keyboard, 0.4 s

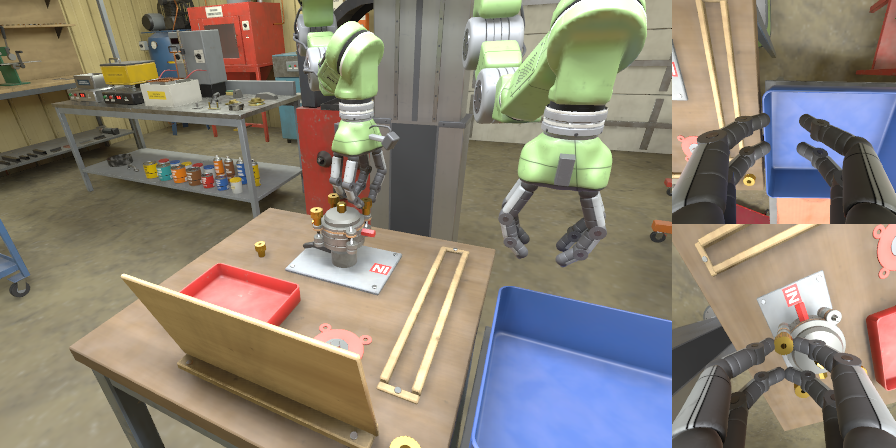R 29 294 663, 0 100 0, -73 0 -68, 17, tips 18 -16 147, 18 16 147, -18 7 143, -18 -6 143. L 259 271 422, 0 100 0, 89 0 -46, 32, tips 18 24 146, 18 -24 146, -18 -24 146, -18 24 146. Base. Camera 1251, -3 47 88, 100 5 0

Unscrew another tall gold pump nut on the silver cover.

R> d10 w4 e32 z6 thumb 0 -8 2 index 0 11 3 middle 0 6 1 ring 0 -6 1
